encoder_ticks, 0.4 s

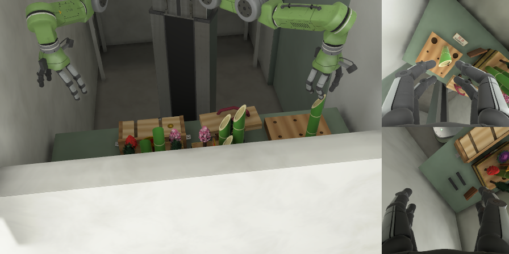R joints -5 6 74 33 119 149 42, 564 -153 304, 0 0 -100, 14 99 0, 126, tips 18 -74 147, 18 74 147, -18 74 147, -18 -74 147. L joints 65 5 79 25 54 -140 140, 293 637 289, 0 0 -100, 87 -49 0, 36, tips 19 26 147, 18 -26 146, -18 -26 147, -18 26 147. Torso joints 803. Base. Camera 1433 644 1188, -66 -27 -70, -35 94 -3
1990,2115,2895,2423,3402,3745,2525,126,18,-74,147,18,74,147,-18,74,147,-18,-74,147,2782,2104,2942,2336,2662,460,3638,36,19,26,147,18,-26,146,-18,-26,147,-18,26,147,803,0,0,2048

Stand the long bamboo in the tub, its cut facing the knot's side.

1990,2115,2895,2422,3402,3745,2525,126,18,-74,147,18,74,147,-18,74,147,-18,-74,147,2781,2097,2932,2345,2653,473,3630,37,19,26,147,18,-27,146,-18,-26,146,-18,26,147,803,0,0,2048
